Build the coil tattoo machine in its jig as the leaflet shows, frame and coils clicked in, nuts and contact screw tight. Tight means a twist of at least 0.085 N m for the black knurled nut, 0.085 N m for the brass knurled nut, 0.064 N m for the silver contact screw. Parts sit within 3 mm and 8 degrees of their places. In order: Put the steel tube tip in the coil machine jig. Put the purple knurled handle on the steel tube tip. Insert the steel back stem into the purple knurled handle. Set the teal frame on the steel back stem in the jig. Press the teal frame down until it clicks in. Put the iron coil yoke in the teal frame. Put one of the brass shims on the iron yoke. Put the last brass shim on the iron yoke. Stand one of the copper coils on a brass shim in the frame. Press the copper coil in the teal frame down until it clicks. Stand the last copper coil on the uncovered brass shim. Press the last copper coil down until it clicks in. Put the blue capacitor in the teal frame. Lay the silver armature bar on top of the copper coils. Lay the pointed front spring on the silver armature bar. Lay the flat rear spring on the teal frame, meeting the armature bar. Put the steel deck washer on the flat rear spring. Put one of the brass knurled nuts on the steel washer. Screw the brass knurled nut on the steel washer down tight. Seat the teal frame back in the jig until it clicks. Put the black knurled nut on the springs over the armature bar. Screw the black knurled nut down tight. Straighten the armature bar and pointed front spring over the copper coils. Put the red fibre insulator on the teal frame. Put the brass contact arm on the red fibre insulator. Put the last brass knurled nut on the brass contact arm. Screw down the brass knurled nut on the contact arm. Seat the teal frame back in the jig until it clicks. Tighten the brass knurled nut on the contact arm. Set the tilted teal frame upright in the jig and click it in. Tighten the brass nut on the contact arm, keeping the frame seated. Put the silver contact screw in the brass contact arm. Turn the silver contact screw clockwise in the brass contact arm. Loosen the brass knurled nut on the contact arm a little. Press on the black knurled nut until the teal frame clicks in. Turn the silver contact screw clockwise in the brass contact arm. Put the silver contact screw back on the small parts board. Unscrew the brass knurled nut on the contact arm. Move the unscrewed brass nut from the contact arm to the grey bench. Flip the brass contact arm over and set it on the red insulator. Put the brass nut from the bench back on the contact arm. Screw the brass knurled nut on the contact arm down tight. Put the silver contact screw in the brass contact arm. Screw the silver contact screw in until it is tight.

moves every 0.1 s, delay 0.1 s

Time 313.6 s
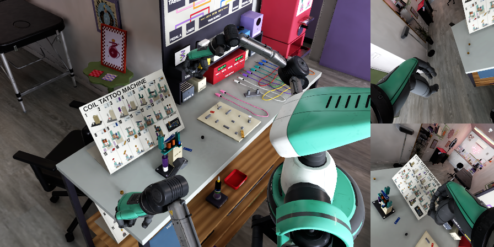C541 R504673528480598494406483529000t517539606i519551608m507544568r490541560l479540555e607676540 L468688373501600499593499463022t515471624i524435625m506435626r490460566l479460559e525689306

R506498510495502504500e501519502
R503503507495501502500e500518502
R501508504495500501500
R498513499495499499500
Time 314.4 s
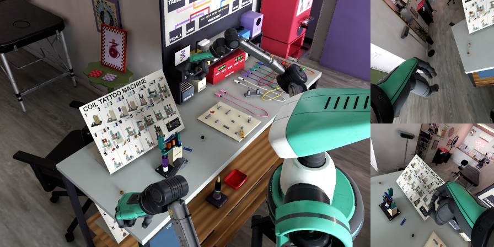C541 R503680527481596482405486529000t517539606i519551608m507544568r490541560l479540555e606684541 L467687373501600499593499463022t515471624i524435625m506435626r490460566l479460559e525690307

R487514477501493495500e512440488
R486511474502493495500e511428482
R489507476504494495500e500448486
R490507474505494495500
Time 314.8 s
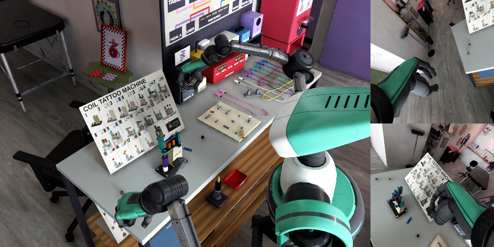C541 R498686517491598484402494518000t517539606i519551608m507544568r490541560l479540555e607661536 L467687373501600499593499463022t515471624i524435625m506435626r490460566l479460559e525689307

R489503475505493497500
R490501477505494497500
R492500479506495498500
R495499480506495498500
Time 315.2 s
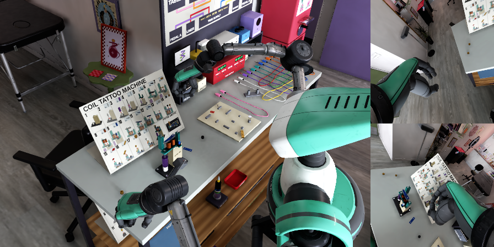C541 R495687509497599490401498510000t517539606i519551608m507544568r490541560l479540555e603654533 L467687373501600499593499463022t515471624i524435625m506435626r490460566l479460559e525690307

R496498483505496498500
R497498486505497498500
R497499490504498499500
R498499493503498500500
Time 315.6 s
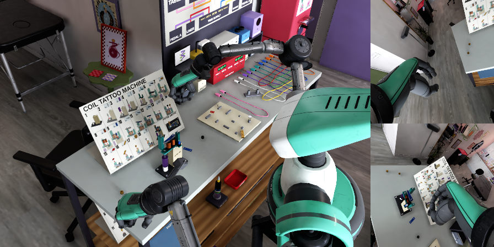C541 R493687502500600498400500505000t517539606i519551608m507544568r490541560l479540555e599647529 L467687373501600499593499463022t515471624i524435625m506435626r490460566l479460559e525690307

R499499496
R500499498
hold
hold
hold
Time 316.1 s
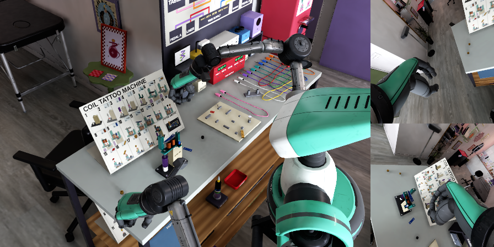C541 R493687501500600499400500504000t517539606i519551608m507544568r490541560l479540555e597645528 L467687373501600499593499463022t515471624i524435625m506435626r490460566l479460559e525690307

hold
R500500499
R500499498
R499499497
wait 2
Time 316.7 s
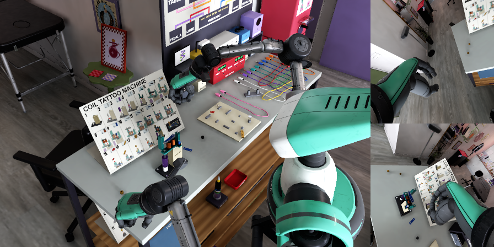C541 R492687500500600499400500504000t517539606i519551608m507544568r490541560l479540555e597645528 L467687373501600499593499463022t515471624i524435625m506435626r490460566l479460559e525690307

hold
R501504503500495500500
R501510505500491500500t500499500i500503500m500500502r500500501l500500501
R500517507500486500500t500493501i499510500r500500503l500499503
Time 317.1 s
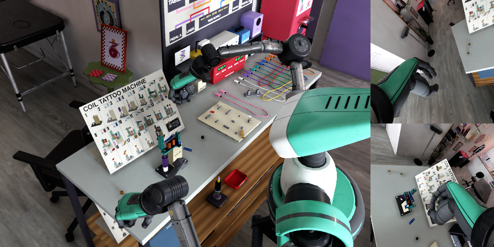C541 R493688501500600499400500500000t517539606i519551608m507544568r490541560l479540555e597645528 L467687373501600499593499463022t515471624i524435625m506435626r490460566l479460559e525690307

R500520509500484500500t500489501i498514500m500501504r500500504l500499504
R500522510500482500500t500490502i498512500m500500502r500501503l500499504
R500523510500481500500t500494500m500500502r500500502l500500502
R500523509500480500500m500500502r500500502
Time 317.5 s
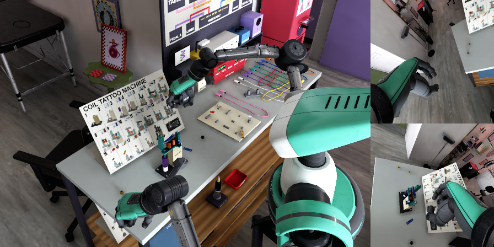C541 R493696504500600499403500477011t517529607i517565608m507544572r490541565l478539559e597654533 L467687373501600499593499463022t515471624i524435625m506435626r490460566l479460559e525690307

R501523509500480500500m500499503r500499501
R500523510500480500500t500501500i500499500
R500523510500480500500
R500523509500480500500
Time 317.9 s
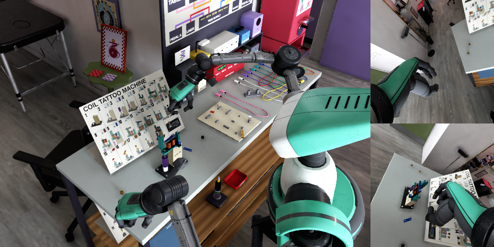C541 R493705508501600500413501451011t517528607i517566608m507543574r490540566l478539559e595661537 L467687373501600499593499463022t515471624i524435625m506435626r490460566l479460559e525690307

R500522509500481500500
R500520508500483500500
R500517507500485500500
R500510504500491500500t500499500
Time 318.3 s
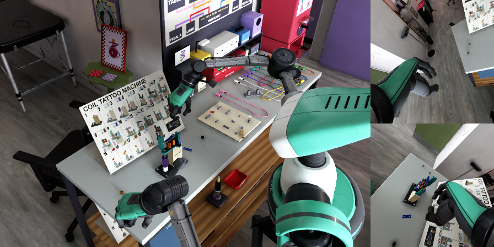C541 R493714511501600500428501431011t517529607i517566608m507543575r490540566l478539559e591665538 L467687373501600499593499463022t515471624i524435625m506435626r490460566l479460559e525690307

hold
R501500500
hold
hold
